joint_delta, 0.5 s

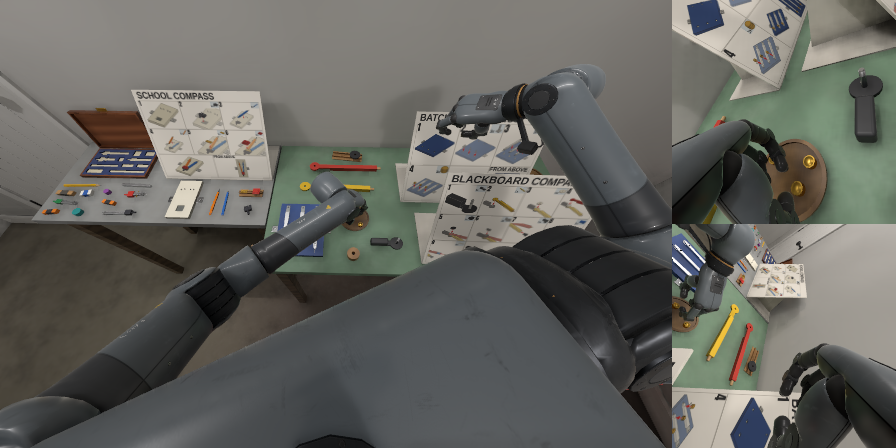R joints -33 56 40 126 81 -62 -48, 430 -505 297, 35 -27 -90, 73 68 7, 11, tips 18 27 108, 26 65 109, 6 44 74, -13 40 66. L joints 42 -4 -68 68 37 -56 1, 444 -227 32, -4 13 -99, -29 95 13, 11, tips 17 -27 108, 26 -66 109, 6 -44 75, -13 -40 66. Torso joints 739. Base. Head -24 61. Camera 110 -27 696, 44 -19 -88, -40 -92 0

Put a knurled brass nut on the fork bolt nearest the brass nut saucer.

R500500500500500500500499t500500500i500500500m500500500r500500500 L499500492490503515499501t500501499i500500500m500500500r500500500 B500500500
